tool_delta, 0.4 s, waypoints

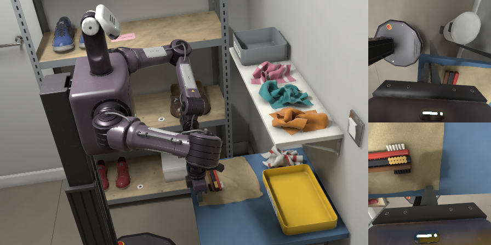R -48 1189 1196, 0 100 0, 15 0 -99, 0. L -69 1189 1409, 0 100 0, 99 0 16, 5. Base. Camera 1207, -5 57 82, 100 9 0

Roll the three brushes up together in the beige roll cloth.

R502501490500500500500 L500502491499500500495 B500500500
